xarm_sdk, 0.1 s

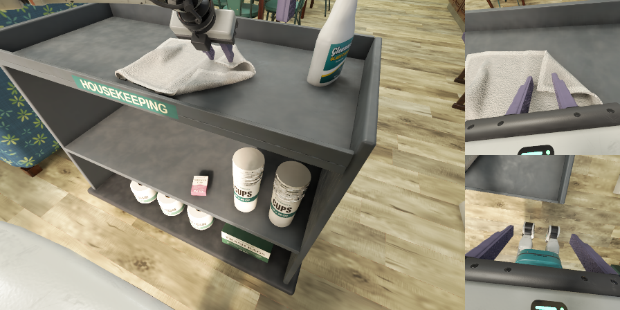R 372 21 1088, 0 0 -100, 0 -100 0, 128. L 682 326 885, 69 12 -71, 17 -99 0, 42. Camera 142 35 1139, 62 30 -72, 43 -90 0
right.set_servo_cartesian([372.0, 21.5, 1088.2, -180.0, 0.0, 0.0])
right.set_gripper_position(850)
left.set_servo_cartesian([682.0, 326.4, 885.2, -179.9, -44.7, 9.4])
left.set_gripper_position(281)

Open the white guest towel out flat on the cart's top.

right.set_servo_cartesian([372.0, 21.3, 1088.3, -180.0, 0.0, 0.0])
left.set_servo_cartesian([683.7, 319.4, 884.1, -179.8, -44.8, 9.3])
left.set_gripper_position(113)
